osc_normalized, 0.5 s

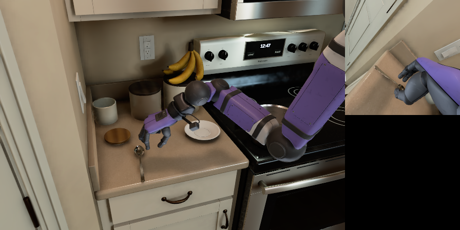R 351 -329 84, 9 -22 -97, 99 -9 11, 26, tips 15 27 122, 24 68 123, 6 68 123, -9 32 78, -18 32 70. Base. Camera 491 371 606, -25 -83 -50, -96 29 0

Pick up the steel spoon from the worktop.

[0.000, 0.000, 0.000, 0.000, 0.000, 0.000, 0.43, 0.000, 0.000, 0.000, 0.000, 0.000, 0.000, 0.000, 0.000, 0.000, 0.000, 0.000, 0.000, 0.000, 0.000, 0.000, 0.272, -0.001, 0.000]
